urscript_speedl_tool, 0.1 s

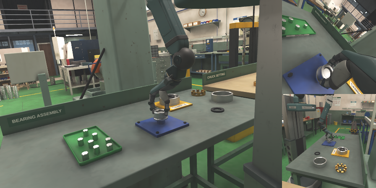R 55 255 743, 0 100 0, -69 0 72, 44, tips 15 18 124, 21 77 125, 4 77 125. Base. Camera 318, -2 23 97, 100 9 0

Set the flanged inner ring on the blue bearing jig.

speedl(in_tool([-0.003, -0.001, 0.056, 0.00, 0.00, 0.00]), a=5)
rq_move(177)
set_thumb([0.000, 0.000, 0.000])
set_index([0.000, 0.000, 0.000])
set_middle([0.000, 0.000, 0.000])
set_base([0.000, 0.000, 0.00])
